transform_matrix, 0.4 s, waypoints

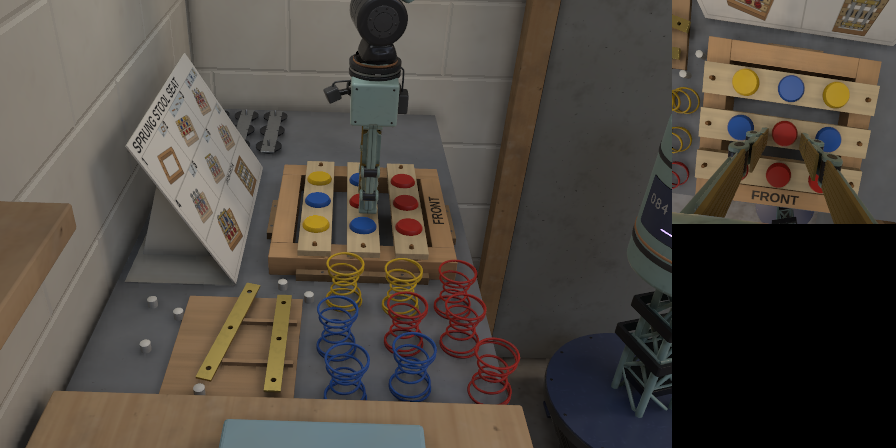R 757 -108 927, 0 0 -100, -29 -96 0, 62. Base. Camera 1137 931 1575, -24 -80 -55, -96 28 2
matrix: 0.956 -0.294 0.000 0.757 -0.294 -0.956 -0.002 -0.108 0.000 0.002 -1.000 0.927; gripper: 0.062
base: 0.000 0.000 0.000

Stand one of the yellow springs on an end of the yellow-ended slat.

matrix: 0.956 -0.293 -0.001 0.760 -0.293 -0.956 -0.002 -0.103 0.000 0.003 -1.000 0.956
